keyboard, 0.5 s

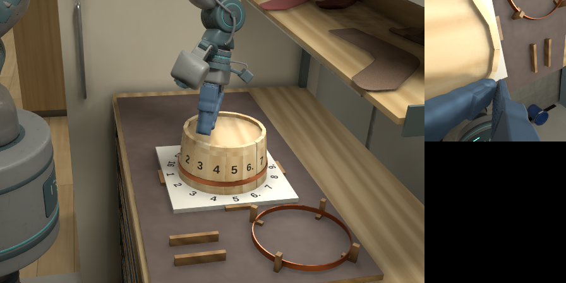R 7 526 1068, -12 93 -35, -30 -37 -88, 2. Base. Camera 701, 2 46 89, 100 -5 0

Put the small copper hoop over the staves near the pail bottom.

> d26 r13 w70 k4 q20 z4
